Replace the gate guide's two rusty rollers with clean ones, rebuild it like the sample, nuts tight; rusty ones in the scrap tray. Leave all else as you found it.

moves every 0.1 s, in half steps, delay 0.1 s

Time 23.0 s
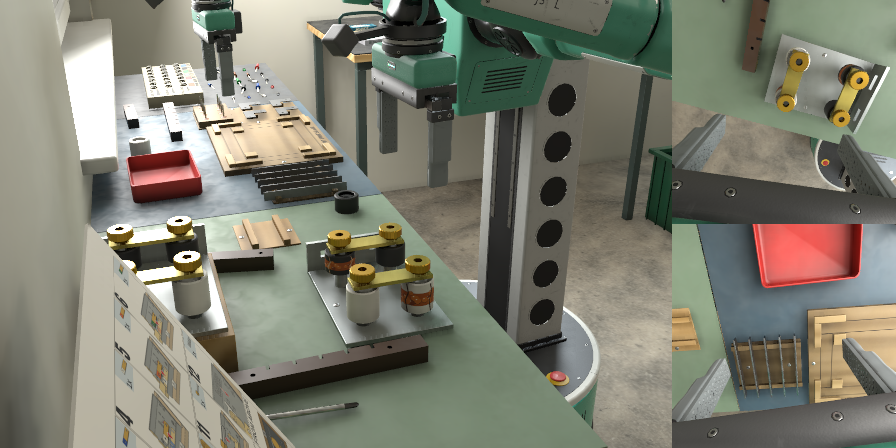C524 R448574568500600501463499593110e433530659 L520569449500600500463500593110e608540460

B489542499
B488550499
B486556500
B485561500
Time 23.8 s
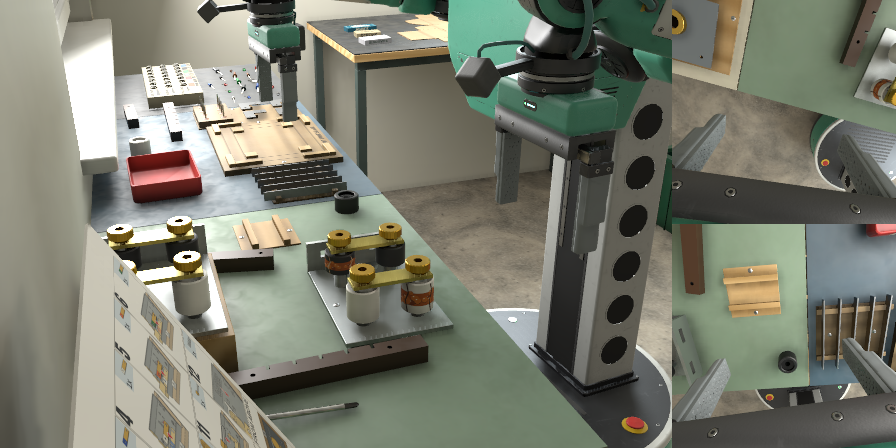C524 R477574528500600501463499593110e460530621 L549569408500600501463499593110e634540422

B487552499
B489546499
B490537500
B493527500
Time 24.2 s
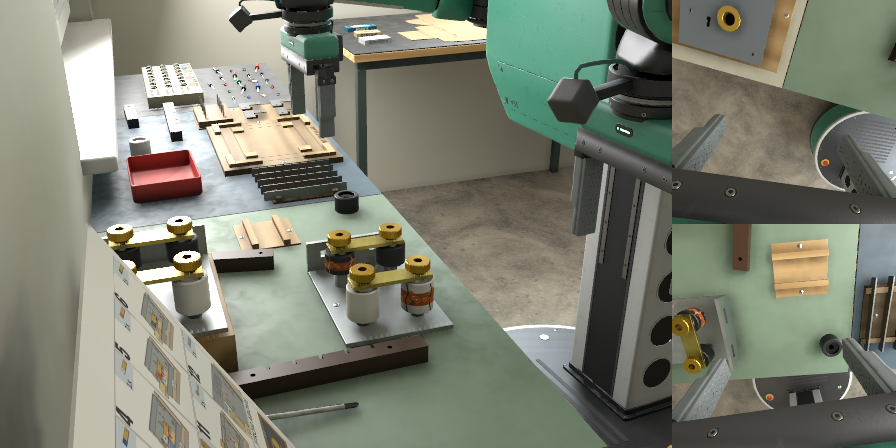C524 R490574509500600501464499593110e474530602 L561569390500600501463499593110e648540402

B496517500
hold
L499496504
hold
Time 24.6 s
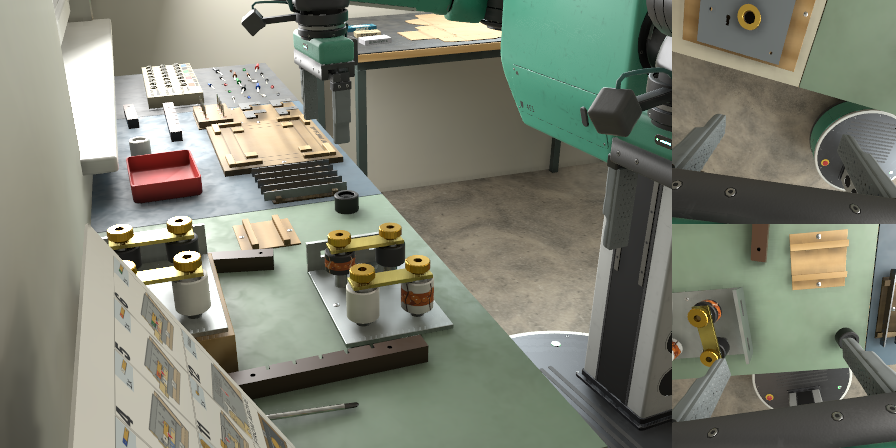C524 R493574505500600501463499593110e479530595 L565569385500600501463499593110e653540395

hold
hold
hold
hold
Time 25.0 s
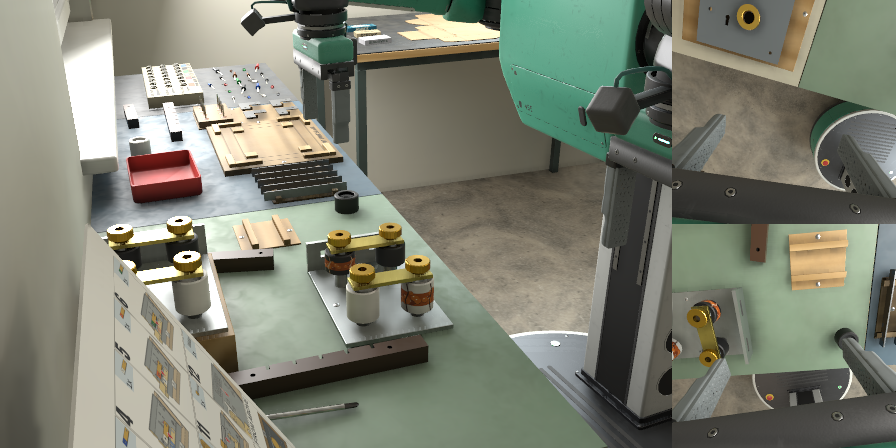C524 R494574505500600501463499593110e479530595 L565569385500600501463499593110e653540395

hold
hold
hold
R498510535 L487504523500544500460
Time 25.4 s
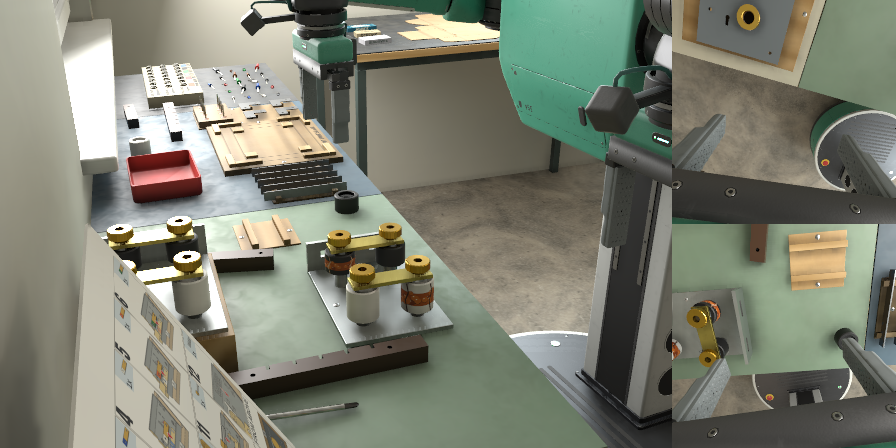C524 R493574505500600501464499593110e479530595 L565569385500600501463499593110e653540395

R492524569 L473510548500590500460
R486534594 L460514567498606499460
R485538604 L454518574498606499462
R487542605e505526606 L451520577500606500500e456460493
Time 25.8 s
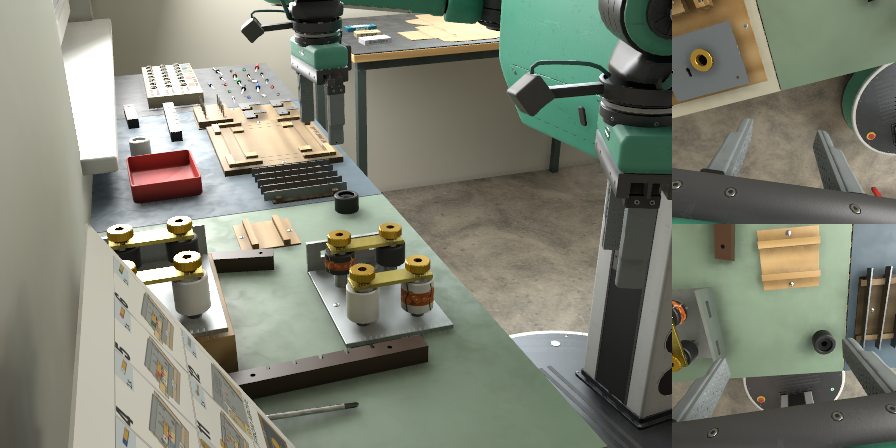C524 R491580520500600501463499593110e478534608 L558572396501600500526500597050e649537394

R488544599500500500500e511524602 L451520577500606500500e449454495
R490544581e512526583 L453518578500606500500e445458496
R493542558e513524560 L453520578500606500500e440462496
R496528532500500500500 L451520577502606501500e434464498
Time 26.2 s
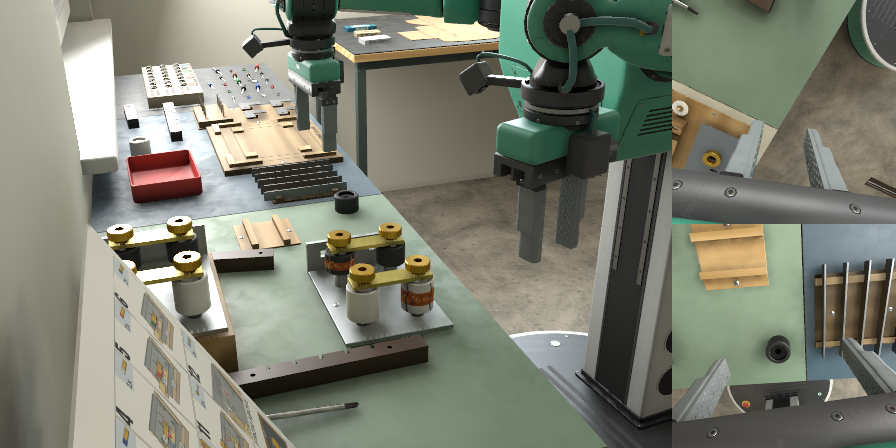C524 R489590539500600500463500593110e480539630 L547577413501600499588500547040e639528393

L451520577502606501500e429466501
L453520578500606500500e424468504
L453520578500604500500e419474506
L451520577500604500500e415478510
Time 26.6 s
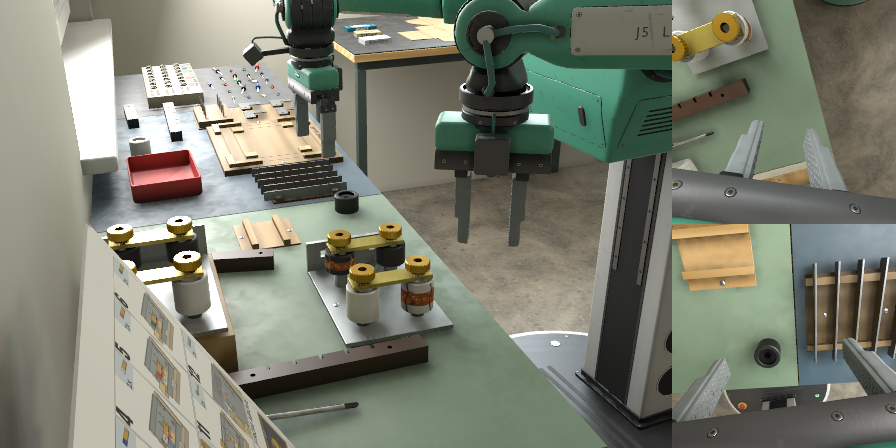C524 R489592542500600500463500593110e481541634 L536582429501600499595499469040e623521394

L451520577502606501500e414480513
L454522576502606501500e414490515
L457524571500606500500e415496518
L466530556500608500500e431506514
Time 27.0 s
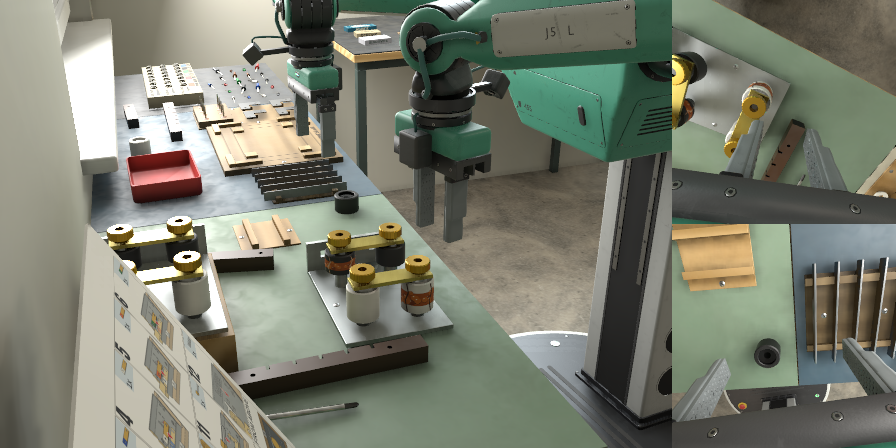C524 R489592542500600500463500593110e481541634 L525587446500600500543499410040e605516397

L475528540502598501500e451512510
L487518521502562501500e471510506
hold
hold
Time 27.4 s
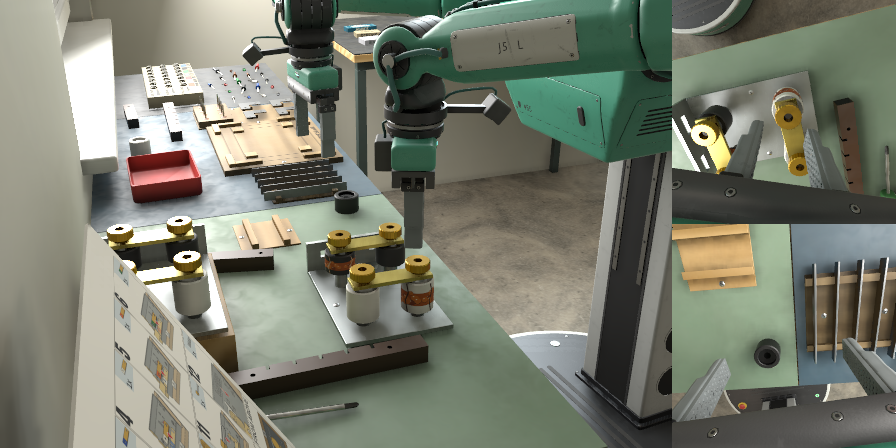C524 R489592542500600500463500593110e481541634 L521592453501600500486500401040e593518399

hold
hold
hold
R501498502 L504498501
L503496503
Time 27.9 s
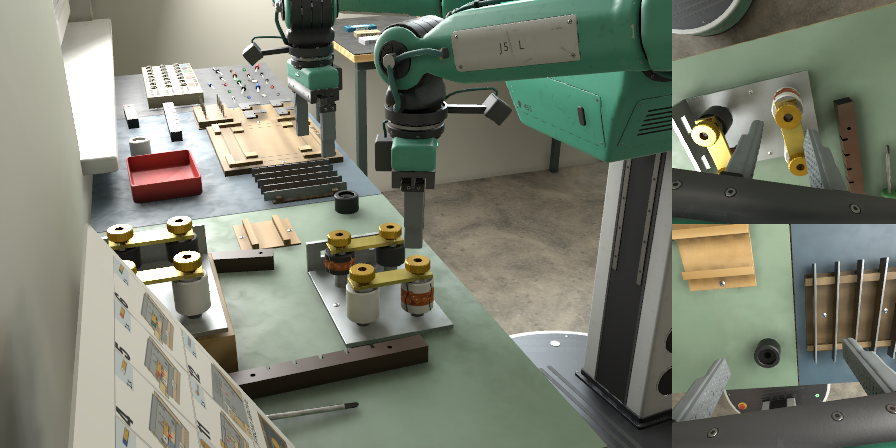C524 R489592542500600500463500593110e481541634 L521592453500600500486500401040e593518399

hold
L502498501
hold
hold
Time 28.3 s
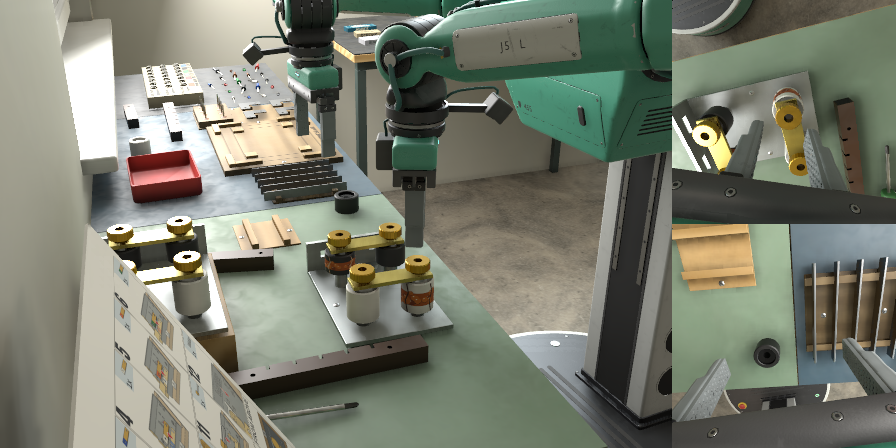C524 R489592542500600500463500593110e481541634 L521592453500600500487500401040e594518399

L505514497
L508530494499498502500
R502498501 L506532495499496502500
L503528497500496500500
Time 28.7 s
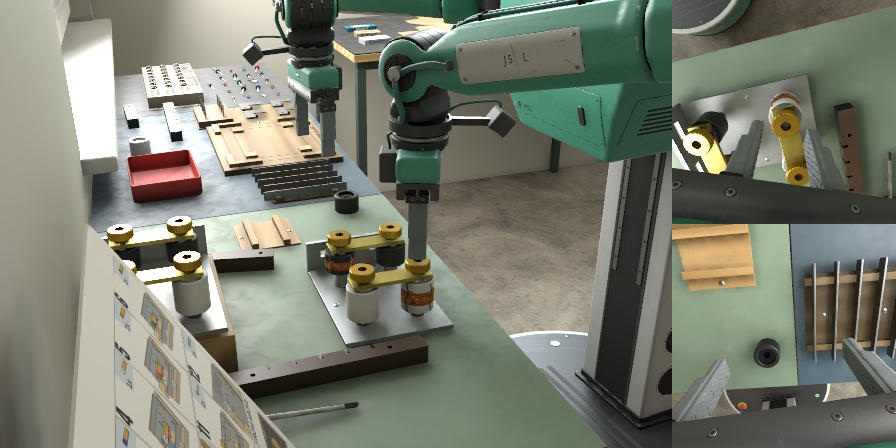C524 R489592542500600500463500593110e481541634 L522596452500600500487500401040e594519398

L502524501
L501520502
L501510502
L502502501
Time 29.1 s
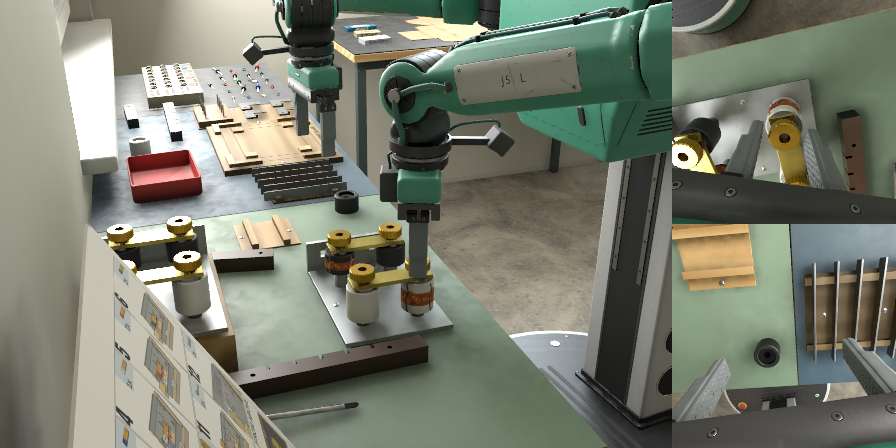C524 R489592542500600500463500593110e481541634 L522601452500600500489500401040e593522398

hold
hold
L502498501500500500460
hold
hold
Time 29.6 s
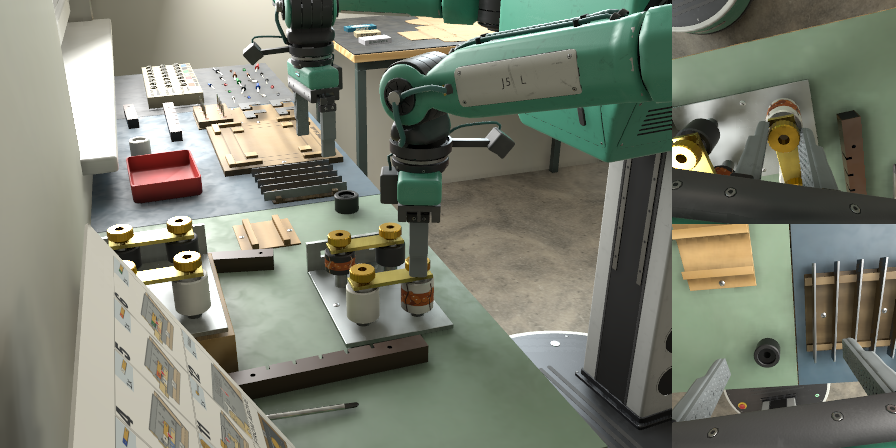C524 R489592542500600500463500593110e481541634 L522602452500600500489500401029e593522398

hold
L501498502500492500500e495494503
L499498502500450500500e495492503
L499498502499406502500
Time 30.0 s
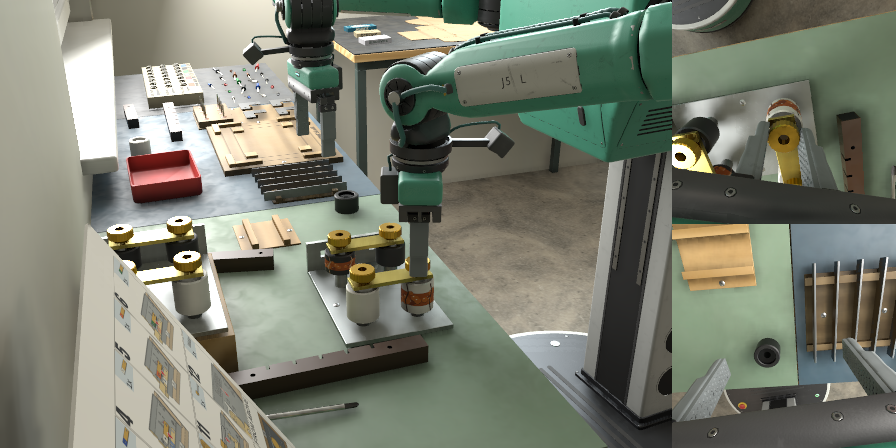C524 R489592542500600500463500593110e481541634 L522602452500600500496500400029e593522398

L502498501499384502500e497492503
L502498501500380500500
L502498501500382500500e494490505
L502498501500382500500
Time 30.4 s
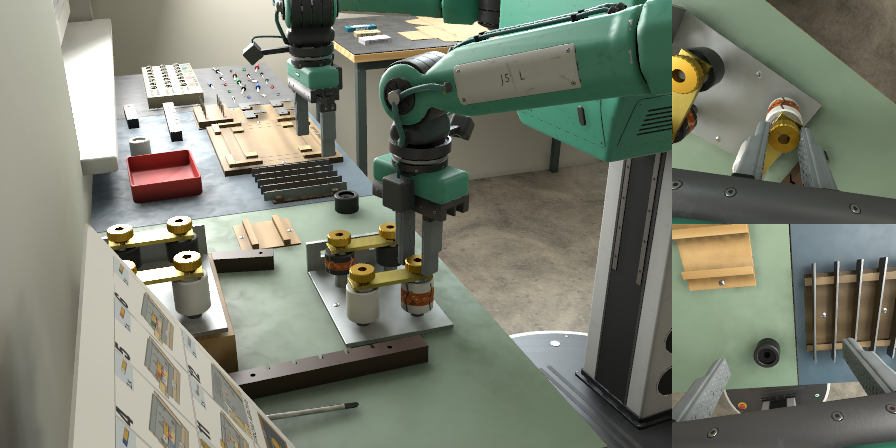C524 R489592542500600500463500593110e481541634 L522602452500600500573500432029e593520398

L502498501500382500500e494490505
L502498501499382502500
L502498501499382502500e497490503
L502498501501382502500
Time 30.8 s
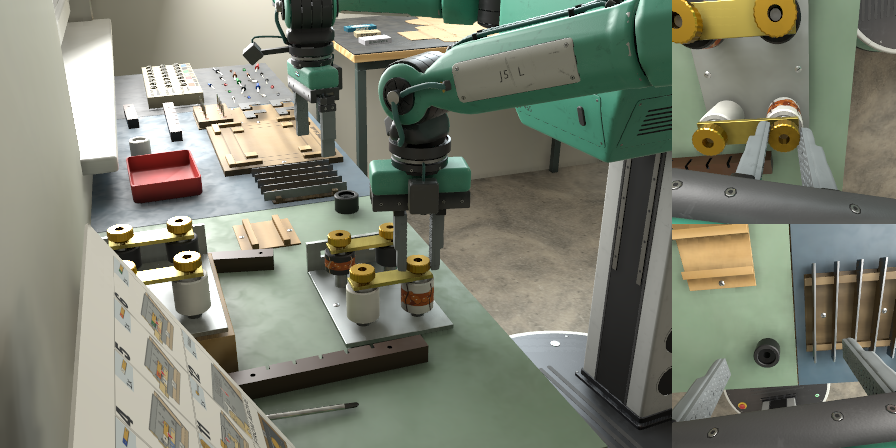C524 R489592542500600500463500593110e481541634 L522601452500600500599500514029e592518399

L502498501501382502500e496490505
L502498501499382502500
L502498501500382500500e494488506
L502498501499380502500e499508498
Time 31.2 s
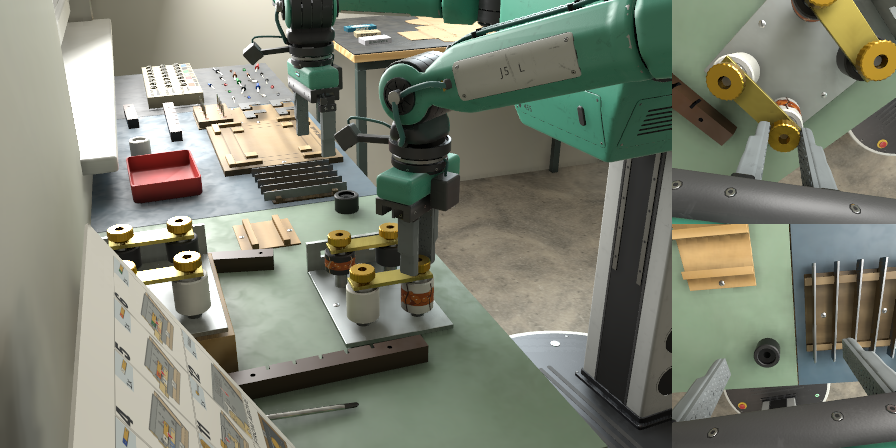C524 R489592542500600500463500593110e481541634 L522601452500600500551500586028e592516400

L502498501499382502500
L502498501500382500500
L502498501500382500500
L502498501499384502500e496490505
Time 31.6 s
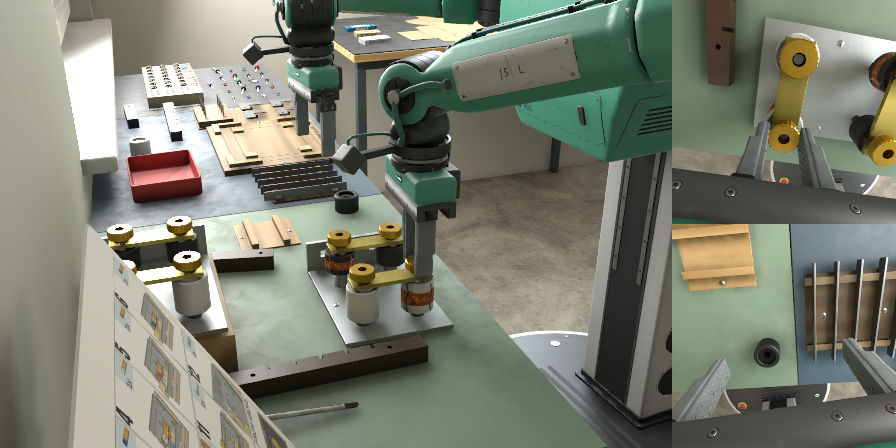C524 R489592542500600500463500593110e481541634 L522601452500600500464500593028e592517400

L502498501499382502500
L502498501500382500500
L502498501502380501500e499514496
L502498501499382502500
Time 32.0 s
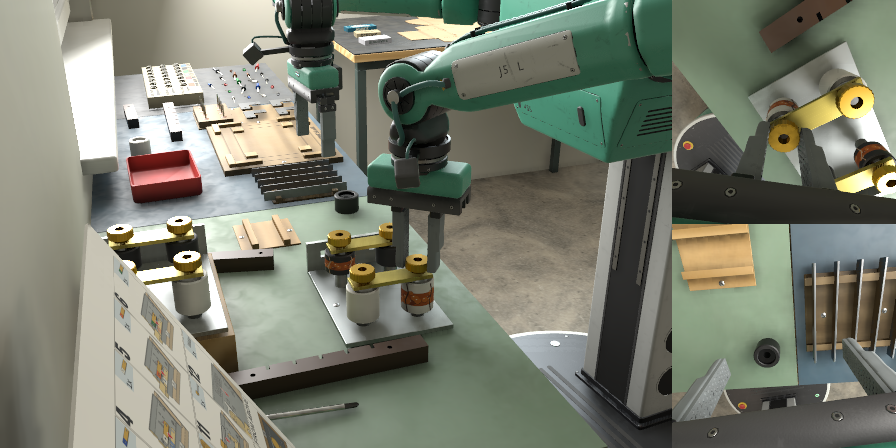C524 R489592542500600500463500593110e481541634 L522601452500600500405500530028e592515400

L502498501499382502500
L502498501499390502500e497492503
L502498501499430502500
hold
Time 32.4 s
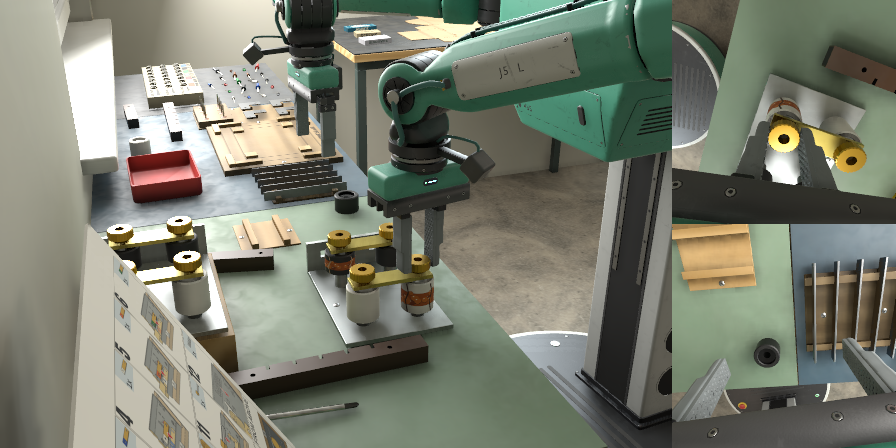C524 R489592542500600500463500593110e481541634 L522601452500600500413500450028e592516400

L502498501499496502500
hold
hold
L502498501499550502512
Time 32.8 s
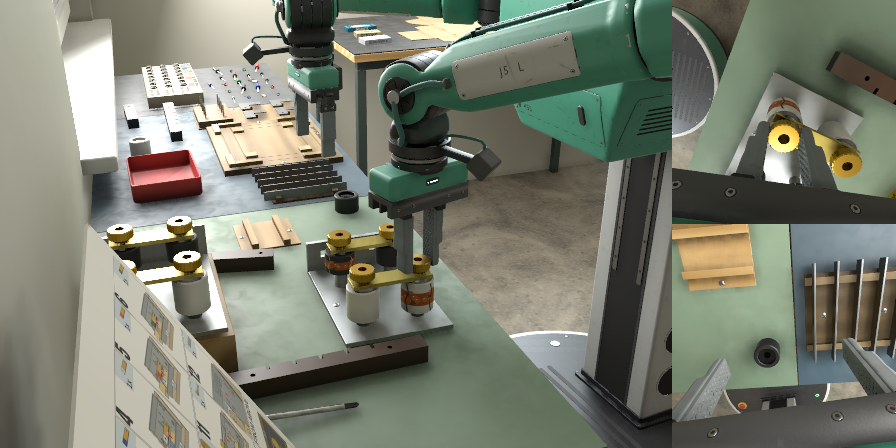C524 R489592542500600500463500593110e481541634 L522601452500600500416500446028e592516400

L502498501500600500500e499510498
L502498501500618500500
L499498502499618502500e496506501
L501500502500616500500
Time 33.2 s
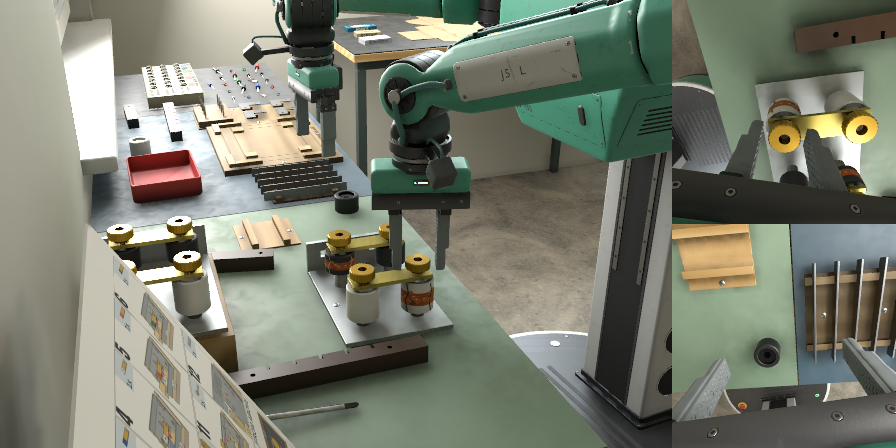C524 R489592542500600500463500593110e481541634 L522601452500600500401500514040e593518399

L501498502498618499500
L500498500500618500500e499510498
L500498500500618500500
L501498502498618499500e496508499
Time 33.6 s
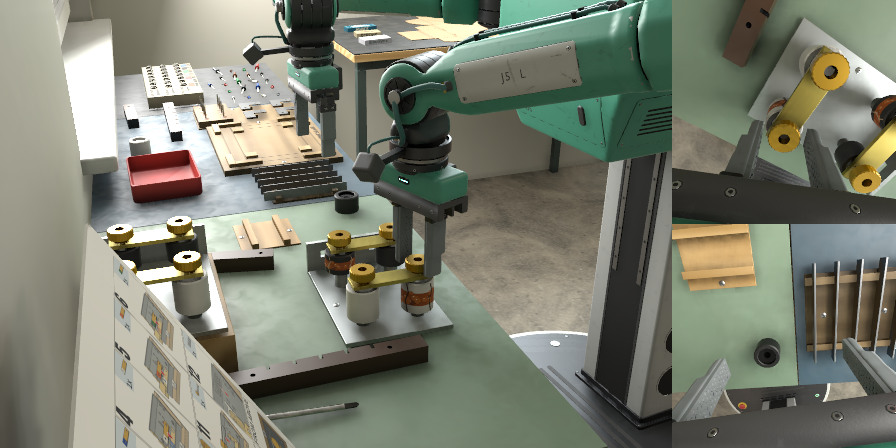C524 R489592542500600500463500593110e481541634 L522601452500600500449500586040e593519399

L501498502498620499500
L501498502500618500500e499510498
L502498501500618500500
L502498501500618500500e498506499
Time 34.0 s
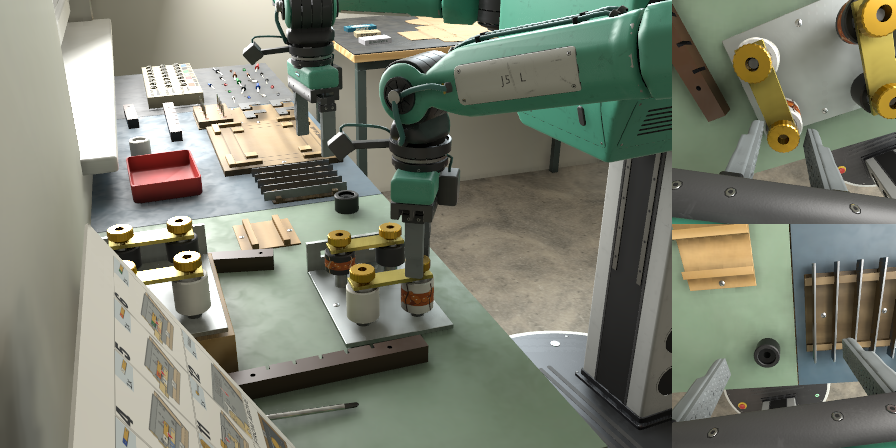C524 R489592542500600500463500593110e481541634 L522601452500600500536500593040e593522398

L502500501498618499500
L502498501498618499500e496504501
L502498501498618499500
L499498502500618500500e496508499
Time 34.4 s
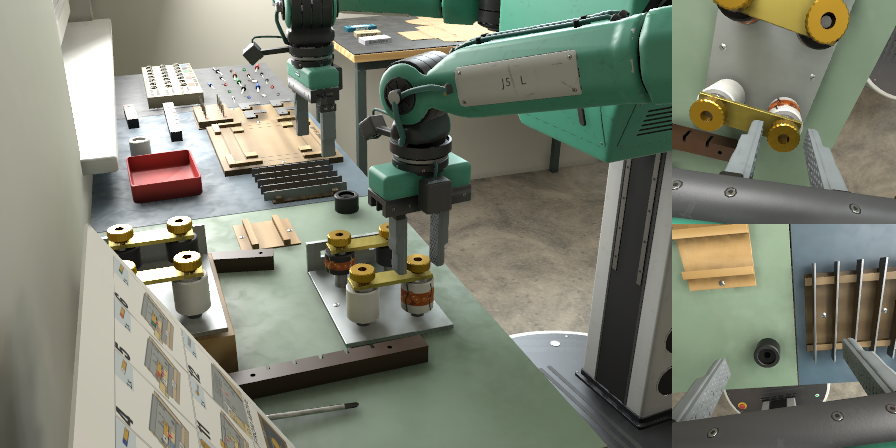C524 R489592542500600500463500593110e481541634 L522601452500600500595500530040e593523398

L501498502500618500500
L502498501500618500500e498506499
L502500501498616499500
L501498502498618499500e496504501
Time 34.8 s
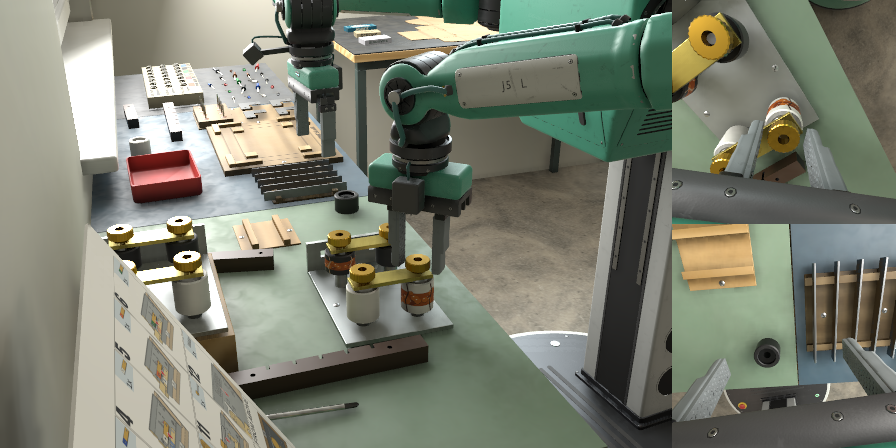C524 R489592542500600500463500593110e481541634 L522601452500600500583500444040e594525397

L501498502500618500500
L501496502500620500500e498506499
L502498501500610500500
L502498501500568500500
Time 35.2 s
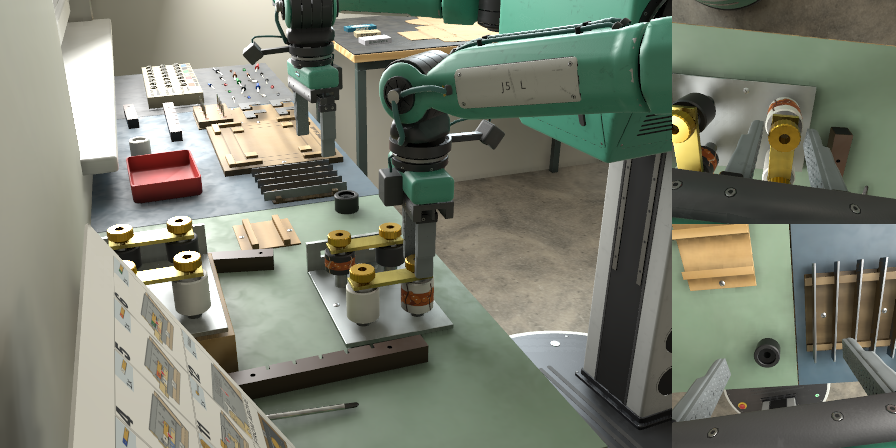C524 R489592542500600500463500593110e481541634 L522601452500600500509500400040e594526397

L502500501500524500500
hold
hold
L499498502500450500481e495492503
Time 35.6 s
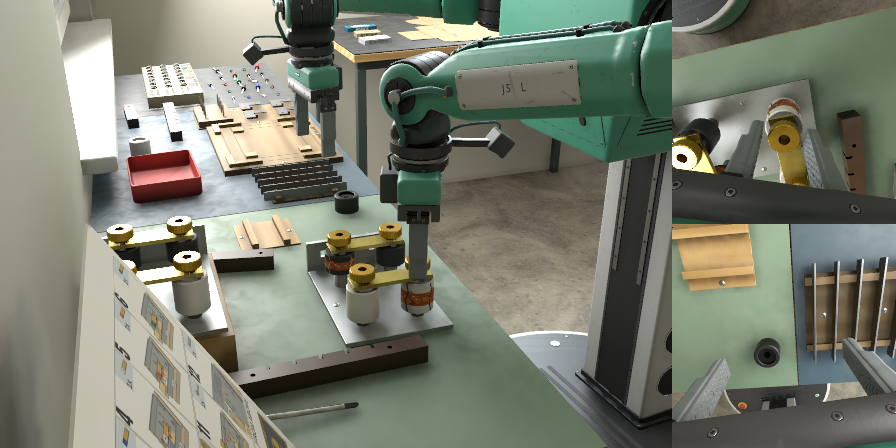C524 R489592542500600500463500593110e481541634 L522601452500600500489500401040e594527397

L500496500500400500500
L502496501500382500500e494490505
L501498502500382500500
L501498502500382500500
